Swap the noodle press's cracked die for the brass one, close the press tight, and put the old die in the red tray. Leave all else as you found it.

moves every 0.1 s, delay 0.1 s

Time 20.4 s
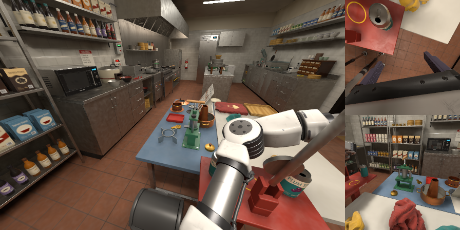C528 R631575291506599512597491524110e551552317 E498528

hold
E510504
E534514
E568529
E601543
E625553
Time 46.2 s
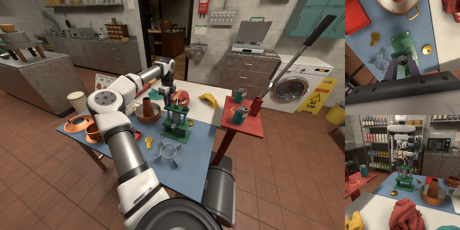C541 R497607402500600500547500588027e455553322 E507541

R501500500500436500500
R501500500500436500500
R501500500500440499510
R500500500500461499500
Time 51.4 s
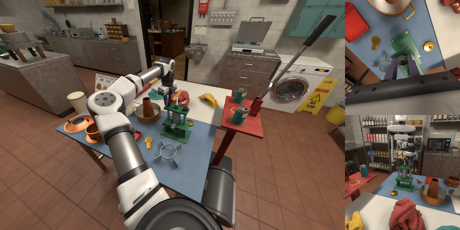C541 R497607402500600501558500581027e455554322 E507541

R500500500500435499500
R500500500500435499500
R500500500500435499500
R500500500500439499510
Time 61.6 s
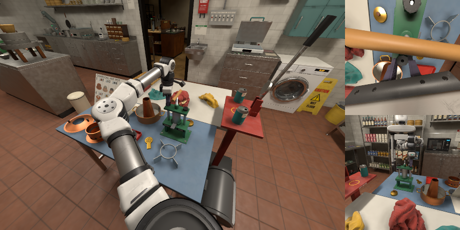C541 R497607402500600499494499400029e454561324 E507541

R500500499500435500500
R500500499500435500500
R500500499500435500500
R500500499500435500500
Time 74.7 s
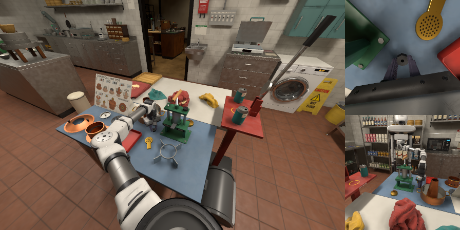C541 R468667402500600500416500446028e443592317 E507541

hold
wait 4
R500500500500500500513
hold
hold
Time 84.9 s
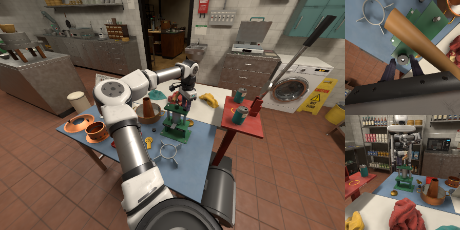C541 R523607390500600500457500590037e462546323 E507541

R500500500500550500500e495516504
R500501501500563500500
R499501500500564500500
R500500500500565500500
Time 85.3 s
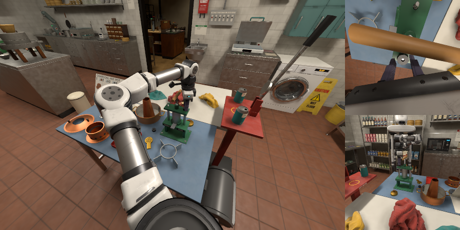C541 R523607390500600500509500600037e460551324 E507541

R500500500500565500500
R500500500500565500500
R500500500500565500500
R500500500501565500500
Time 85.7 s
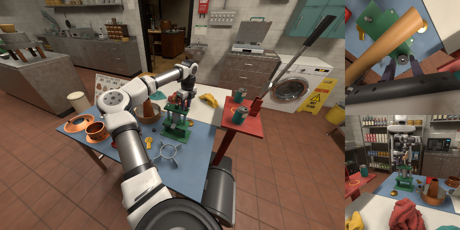C541 R523607390501600499583500555037e460556325 E507541

R500501500501565500500
R500500500501565501500
R500500500500565501500
R500500500500565500500
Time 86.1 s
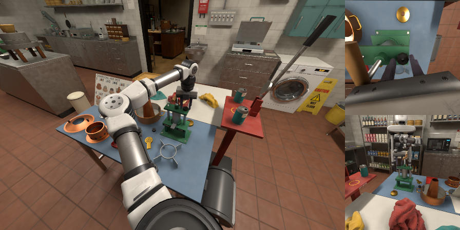C541 R523607390500600500595500469037e459560326 E507541

R500500500500564500500
R500500500500564500500
R500500500500565501500
R500500500500565500500
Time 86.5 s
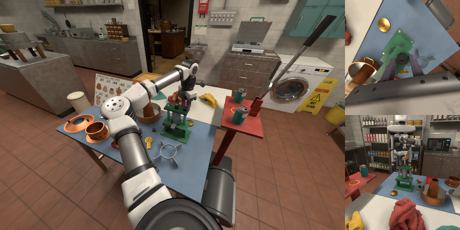C541 R523607390500600500536500407037e459563327 E507541

R500501499500565500500
R500501500500565500500
R500500500501565500500
R500500500500565500500e500496499
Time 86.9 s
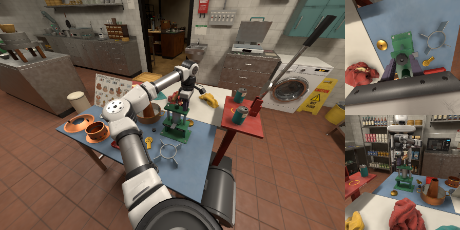C541 R523607390500600500449500414037e459565328 E507541

R500500500500560501480
R500500501500540501500
hold
R500500500500503500500
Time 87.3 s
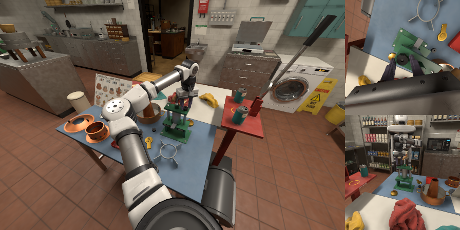C541 R523607390500600500403500475037e459564328 E507541

hold
hold
R499499500500496500500
R499499500500475500500
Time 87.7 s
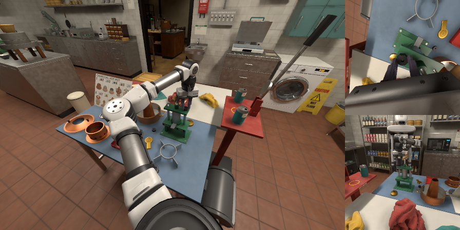C541 R523607390500600500403500477028e459564328 E507541

R499499499500452500500
R499499499500438500500
R499499499500435499500
R499499499500435499500
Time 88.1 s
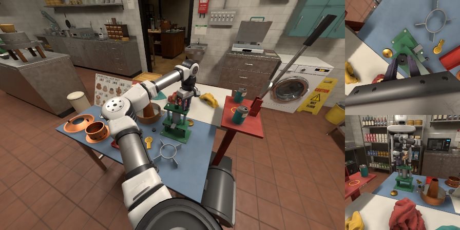C541 R523607390499600500428500431028e459563327 E507541

R499499499500435500500
R499499499500435500500
R499499499500435500500
R499499499500435500500
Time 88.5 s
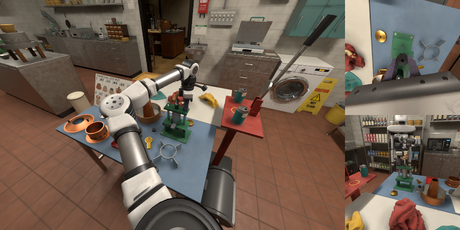C541 R523607390500600500509500400028e460559326 E507541

R499499499500435500500
R499499499500434500500
R499499499500434500500
R499499499499435500500
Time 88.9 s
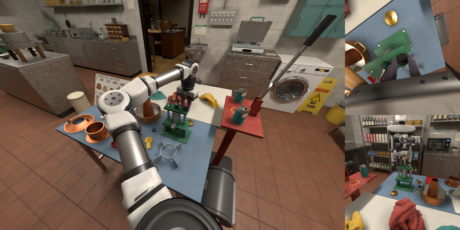C541 R523607390500600500584500445028e460555325 E507541

R499499499499435499500
R500499499500435499500e501490497
R500499499500435500500e499498499
R500499499499435500500
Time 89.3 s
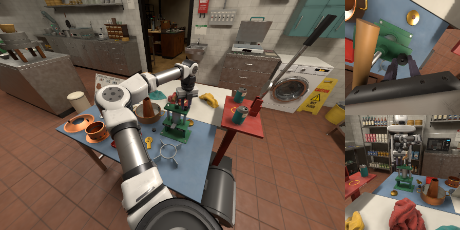C541 R523607390500600500595500531028e461551324 E507541

R500499499499435499500e500500500
R500499499500435499500e499500499
R500499499500435500500
R500499499500435500500
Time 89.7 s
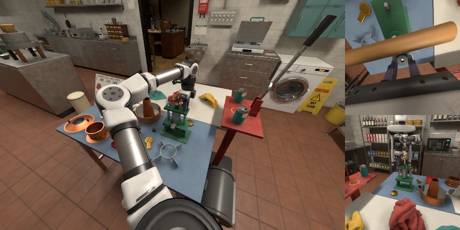C541 R523607390500600500545500589028e461551324 E507541

R500499499500439500510
R500499499500460500509
hold
R500499500500497500500
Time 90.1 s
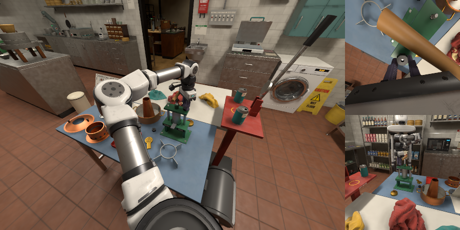C541 R523607390500600500459500591033e462546323 E507541

hold
hold
hold
R500500500500525500500
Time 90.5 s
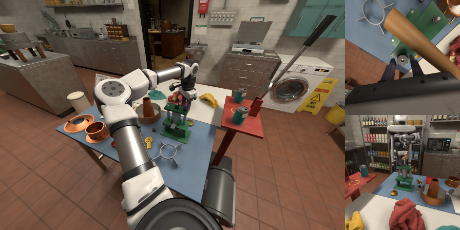C541 R523607390500600500456500590037e462546323 E507541

R500500500500550500500e495515504
R500501500500564500500
R499501500500565500500
R500500500500565500500
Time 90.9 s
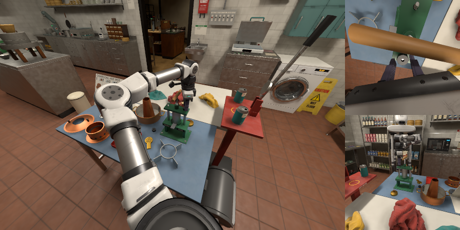C541 R523607390500600500509500600037e461551324 E507541

R500500500500565500500
R500500499501565500500
R500500500501565500500
R500500500500565500500
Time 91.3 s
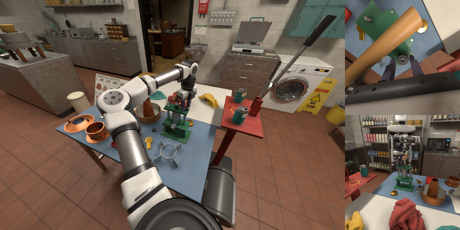C541 R523607390501600500584500555037e460555325 E507541

R500500500500564501500
R500500500500564501500
R500500500500565500500
R500501500500565500500
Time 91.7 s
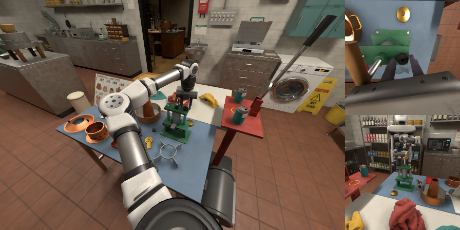C541 R523607390500600500595500469037e460559326 E507541

R500500500500565500500
R500500500500565500500
R500500500500565500500
R500500500501565500500
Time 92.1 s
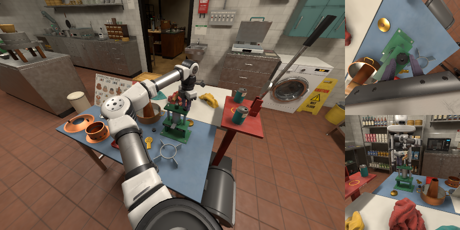C541 R523607390500600499545500411037e460562327 E507541

R500500500500565500500
R500501500500565500500
R500500500500564500500
R500500500501564500500e499496499
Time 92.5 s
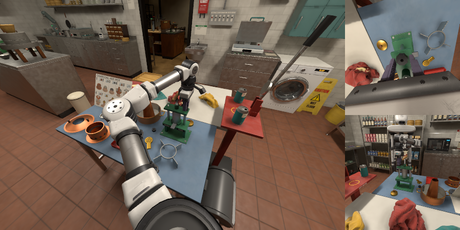C541 R523607390500600500449500414037e459565328 E507541

R500500500500561501480
R500500500500540501500
R500500500500517500500
hold
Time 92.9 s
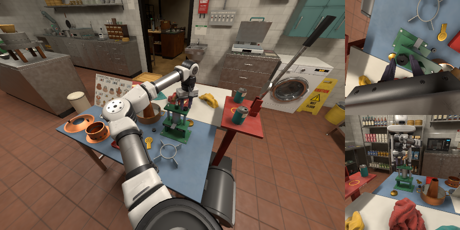C541 R523607390500600500404500471037e459565328 E507541

hold
hold
R499500500500495500500
R499500500500475500500
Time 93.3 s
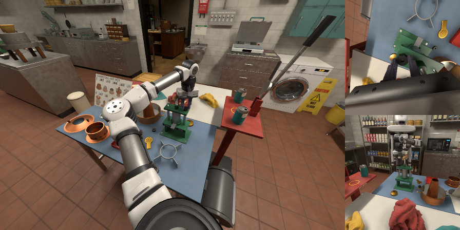C541 R523607390500600500403500477029e459565328 E507541

R499500500500452500500
R499500500500438500500
R499500500500434500500
R499500500500434500500
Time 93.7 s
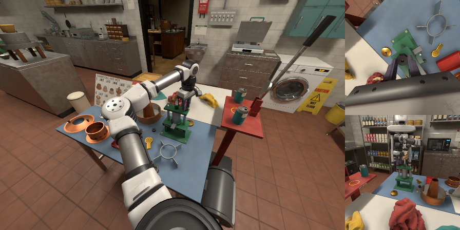C541 R523607390500600500427500431029e459563327 E507541

R499500500500434500500
R498500499500434499500
R498500499500434499500
R498500499500434500500
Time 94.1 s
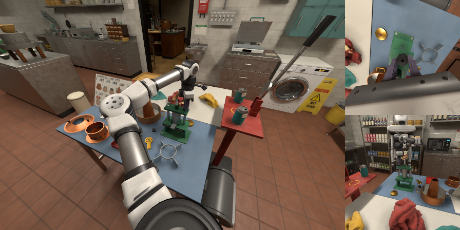C541 R523607390500600500508500400029e460560327 E507541

R499500499499434501500
R499500499499434500500
R499500498499434500500
R499500498499434500500
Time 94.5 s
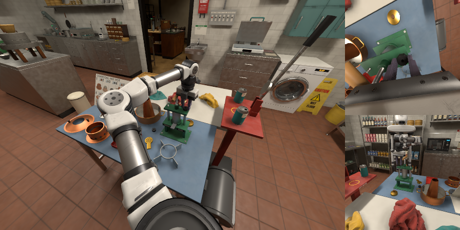C541 R523607390500600500589500454029e460556326 E507541

R499499498499434500500
R499500498499434499500
R500499498499434499500e500498499
R500499498499434499500
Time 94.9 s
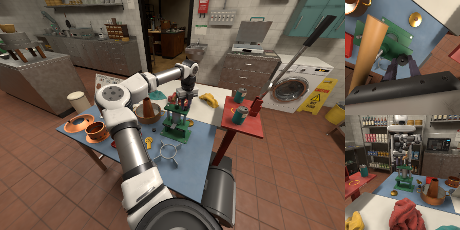C541 R523607390500600500591500541029e461550324 E507541

R500499498499434499500e498504500
R500499499500434499500e498502500
R500499499500434499500
R500499499500435499500
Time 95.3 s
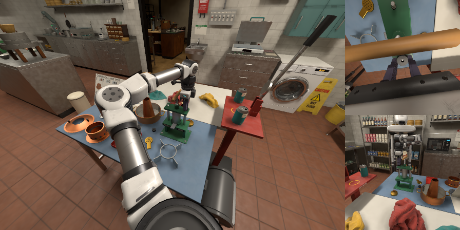C541 R523607390500600500525500597029e461551324 E507541

R500499499500439500510
R500499499500460500508
R500499500500483500500
hold
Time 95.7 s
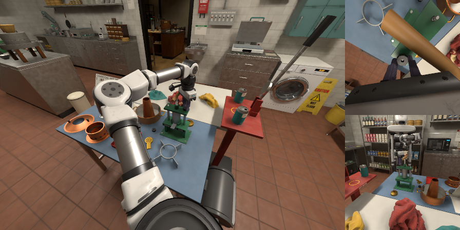C541 R523607390500600500457500590029e462547323 E507541

hold
hold
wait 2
R501501500500525500500
R501501500500550500500
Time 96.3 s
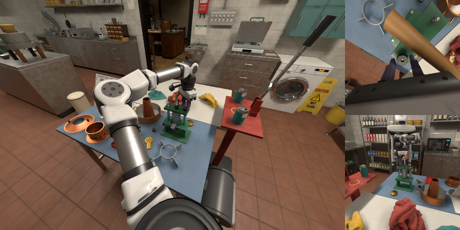C541 R523607390500600500457500590037e462547323 E507541

R500501500500564500500
R499500499500564500500
R500500499500564500500
R500500500500565500500
